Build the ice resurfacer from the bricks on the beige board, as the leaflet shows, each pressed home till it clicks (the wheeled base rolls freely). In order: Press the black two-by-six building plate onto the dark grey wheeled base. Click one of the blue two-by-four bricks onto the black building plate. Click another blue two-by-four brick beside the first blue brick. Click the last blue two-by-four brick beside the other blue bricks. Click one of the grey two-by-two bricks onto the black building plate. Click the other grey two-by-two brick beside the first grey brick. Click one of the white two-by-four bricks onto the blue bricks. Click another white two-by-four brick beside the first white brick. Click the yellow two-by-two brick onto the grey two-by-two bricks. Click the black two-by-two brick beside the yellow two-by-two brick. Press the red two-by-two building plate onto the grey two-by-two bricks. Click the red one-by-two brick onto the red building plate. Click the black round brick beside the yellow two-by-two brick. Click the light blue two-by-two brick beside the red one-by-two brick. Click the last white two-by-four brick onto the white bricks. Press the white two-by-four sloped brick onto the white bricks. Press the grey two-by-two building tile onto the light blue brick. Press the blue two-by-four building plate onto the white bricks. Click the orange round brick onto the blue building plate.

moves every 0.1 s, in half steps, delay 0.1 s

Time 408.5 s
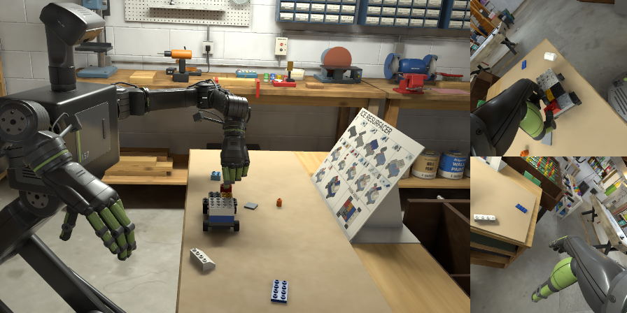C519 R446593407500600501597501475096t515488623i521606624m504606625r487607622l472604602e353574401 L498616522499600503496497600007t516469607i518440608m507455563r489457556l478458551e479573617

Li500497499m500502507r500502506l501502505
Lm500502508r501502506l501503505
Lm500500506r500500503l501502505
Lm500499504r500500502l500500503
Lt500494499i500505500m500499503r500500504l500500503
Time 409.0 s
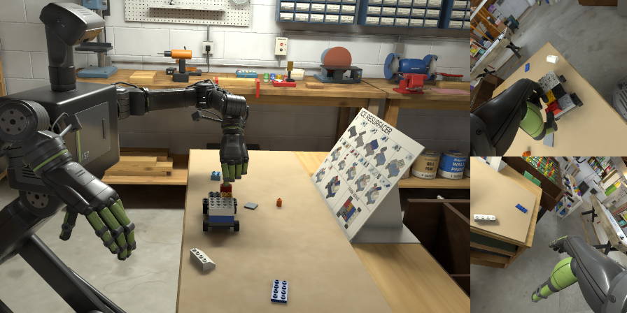C519 R446593407500600501597501475096t515488623i521606624m504606625r487607622l472604602e353574401 L498615522500600501496499600010t517471607i518435608m507457571r490460562l479461556e478574618

Lt500495499
Li500505500
Li501505500
Lt500499500i500505500
Lt500499500i500505500
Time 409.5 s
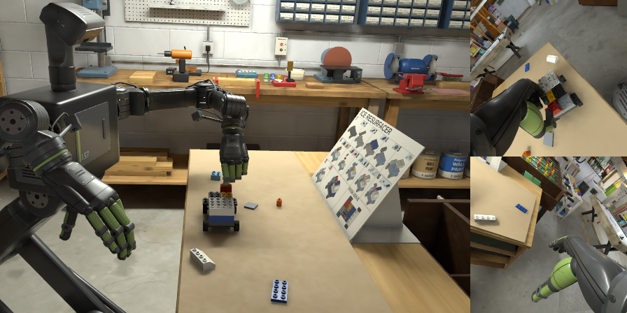C519 R446593407500600501597501475096t515488623i521606624m504606625r487607622l472604602e353574401 L498615522500600501495499600003t517466606i518441608m507456574r490460566l478461559e478574618

Lt500497500i500505500
Li501505500
Lt500497500
Lt500497500
Lt500496500
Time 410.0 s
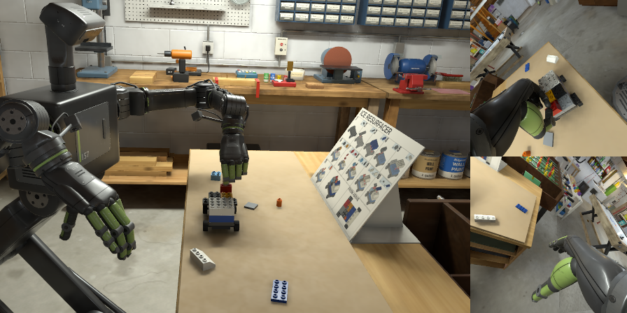C519 R446593407500600501597501475096t515488623i521606624m504606625r487607622l472604602e353574401 L498615522500600501496499600000t517463606i519448608m507456574r490460566l478461559e478574618

L503500504t501496500
L503502504t501496500
L503504504t500499498i500503498m500500499
L500504502t500498498m500500497r500500498l501500498
L500508502r500500497
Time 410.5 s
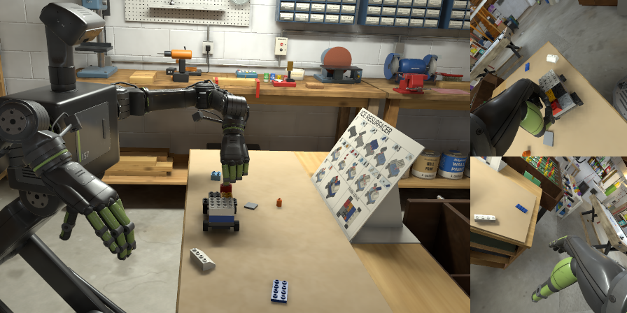C519 R446593407500600501597501475096t515488623i521606624m504606625r487607622l472604602e353574401 L499616522500600501496499600000t518460607i519448608m507456574r490460566l478461559e478574618

L498510502m500500497r500500497l501500497
L498514502t501497499i501503499m500500497r500499498
L499518504500502500500t501494498i501506498m500500497r500499497l500500498
Lt501492497i501507497m500500497l500500498
L497516504m500500497r500500497l500500498
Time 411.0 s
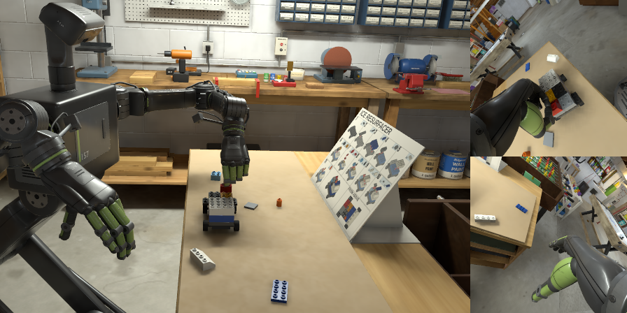C519 R446593407500600501597500475096t515488623i521606624m504606625r487607622l472604602e353574401 L499616522501600500496500600000t517460605i520450606m507456569r490459562l479461556e478575618

L496504503m500500497r500500497l500499498
L498484502t501494497i499505497m500500497l500499498
L498484502t501497498i499503498m500500497r500499498l500499498
Li499503499m500499498
Lt502496498i501504498l500499499
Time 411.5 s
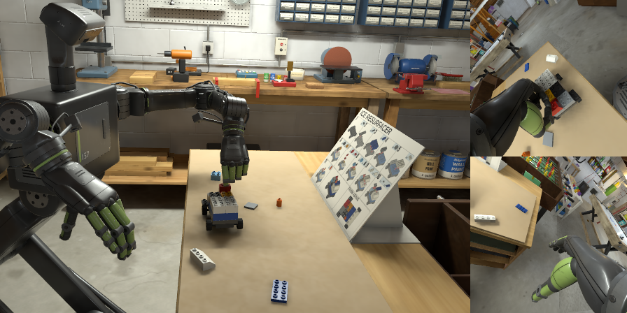C519 R446593407500600501597501475096t515488623i521606624m504606625r487607622l472604602e353574401 L499616522500600500496500600000t517460606i520450607m507456565r490459558l479459553e478574619

Lt501495497i500505497r499499499l500499499
Lt501494497
Lt501493496i501506496m500500499r499499499
Lt501492496i501507496r500499499
Lt501494497i501505497m500499498r500499498l500499499
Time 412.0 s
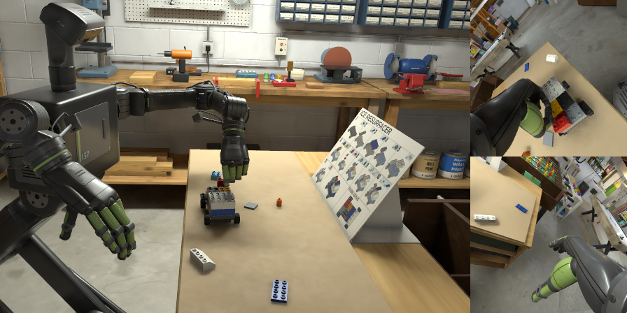C519 R446593407500600501597501475096t515488623i521606624m504606625r487607622l472604602e353574401 L499616522500600500496500600000t517460606i519450607m507455563r490458557l478458551e478574618

Lt501499499i500501499m500500499r500499499l500500499
Lm500501502r500500501l501501501
Lt501499499m500501504r500501503l501502503
Li500501499m500501504r500501503
Lm500500503r500501503l501501502
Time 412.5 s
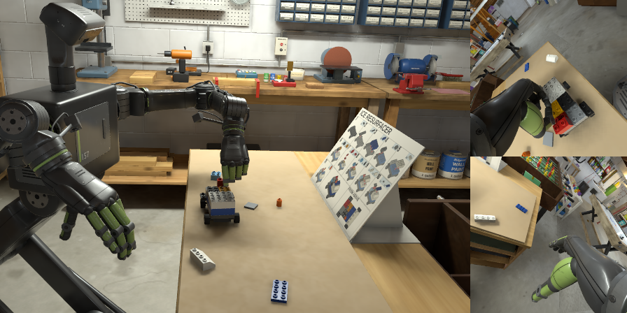C519 R446593407500600501597501475096t515488623i521606624m504606625r487607622l472604602e353574401 L499616522500600500496500600000t517461606i520449607m507456564r490457557l478459552e478574618

hold
Lm500500502l500500501
Ll500500501
hold
L500492502t500500499i500500499r500500501
L500478502t500505501i499494500m499500503r500500502l500500502
L500460512500494500500t500510500i499487501m499501505r500501505l501501503
